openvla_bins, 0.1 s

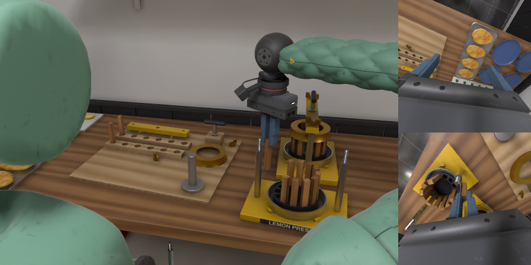R 169 15 923, 2 90 43, -66 -31 68, 11. L -486 -155 963, 2 90 43, -99 -4 14, 110. Camera 582, -2 -90 -43

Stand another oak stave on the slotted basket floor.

134 135 125 129 130 129 0 128 128 128 128 128 128 255
